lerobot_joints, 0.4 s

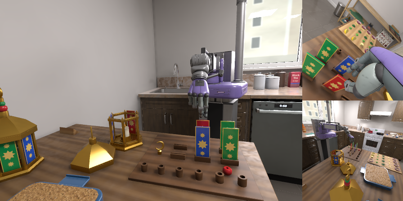R joints -15 91 16 5 -55 -8, 630 180 1023, 0 0 -100, 93 36 0, 16, tips 15 32 122, 24 63 123, 7 63 123, -9 31 78, -18 32 70. Torso joints 711. Base. Camera 1231 412 1200, -76 -62 -19, -62 78 -6
{"j1.pos": -14.6, "j2.pos": 91.5, "j3.pos": 16.1, "j4.pos": 4.7, "j5.pos": -54.5, "j6.pos": -7.9, "grip.pos": 18, "thumb_x.pos": 14.8, "thumb_y.pos": 31.7, "thumb_z.pos": 122.3, "index_x.pos": 23.7, "index_y.pos": 62.8, "index_z.pos": 122.9, "middle_x.pos": 6.5, "middle_y.pos": 63.3, "middle_z.pos": 122.8, "ring_x.pos": -8.7, "ring_y.pos": 31.4, "ring_z.pos": 78.1, "little_x.pos": -18.0, "little_y.pos": 31.9, "little_z.pos": 69.8, "t1.pos": 710.6, "forward.pos": 0.0, "left.pos": 0.0, "turn_left.pos": 0.0}

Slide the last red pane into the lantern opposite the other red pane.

{"j1.pos": -14.5, "j2.pos": 90.0, "j3.pos": 16.1, "j4.pos": 4.8, "j5.pos": -53.1, "j6.pos": -8.1, "grip.pos": 18, "thumb_x.pos": 14.7, "thumb_y.pos": 31.8, "thumb_z.pos": 122.3, "index_x.pos": 23.7, "index_y.pos": 62.6, "index_z.pos": 123.3, "middle_x.pos": 6.5, "middle_y.pos": 63.5, "middle_z.pos": 122.8, "ring_x.pos": -8.9, "ring_y.pos": 30.6, "ring_z.pos": 77.0, "little_x.pos": -17.9, "little_y.pos": 32.1, "little_z.pos": 70.4, "t1.pos": 710.6, "forward.pos": 0.1, "left.pos": 0.1, "turn_left.pos": 0.0}
